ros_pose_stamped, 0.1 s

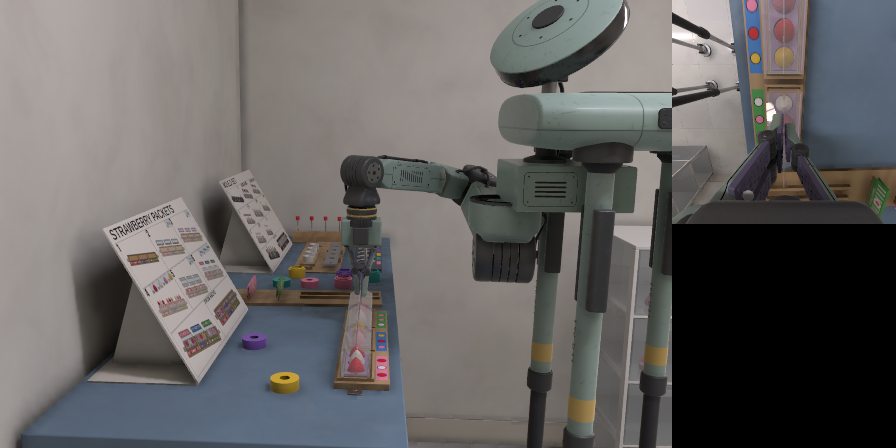R 499 -115 89, 0 0 -100, 100 0 0, 1. Base. Camera 468 1220 447, 6 -98 -16, -100 -6 1
pose: {position: {x: 0.4985, y: -0.1149, z: 0.0886}, orientation: {x: -0.708, y: -0.706, z: 0.000, w: 0.001}}
gripper: {position: 0.0008}
base: {forward: 0.0000, left: 0.0000, turn_left: 0.000}

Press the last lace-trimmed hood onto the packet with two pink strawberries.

pose: {position: {x: 0.4984, y: -0.1148, z: 0.0877}, orientation: {x: -0.708, y: -0.707, z: 0.000, w: 0.001}}
gripper: {position: 0.0000}
base: {forward: -0.0001, left: -0.0001, turn_left: 0.000}
